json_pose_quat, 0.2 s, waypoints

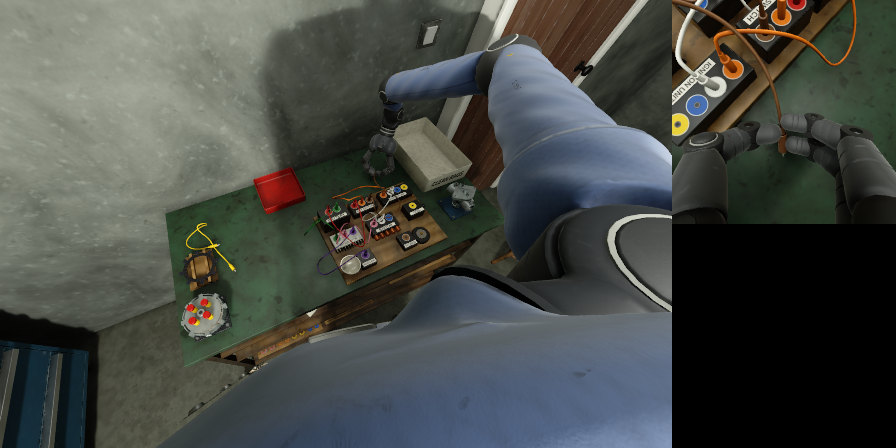R 779 -505 883, -26 33 -91, 77 64 1, 1, tips 0 -15 158, 15 5 160, -15 13 160. Base. Head -24 58. Camera 123 -36 1743, 48 -21 -85, -40 -92 0
{"arm": {"position": [0.779, -0.505, 0.883], "rotation": [0.193, -0.414, -0.884, -0.098], "gripper": 0.001, "thumb": [0.000, -0.015, 0.158], "index": [0.015, 0.005, 0.160], "middle": [-0.015, 0.013, 0.160]}, "base": [0.000, 0.000, 0.000], "head": [-0.411, 1.012]}

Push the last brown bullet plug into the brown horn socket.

{"arm": {"position": [0.777, -0.505, 0.939], "rotation": [0.169, -0.441, -0.874, -0.118], "gripper": 0.000, "thumb": [0.000, -0.012, 0.157], "index": [0.015, 0.003, 0.159], "middle": [-0.015, 0.010, 0.159]}, "base": [0.000, 0.000, 0.001]}
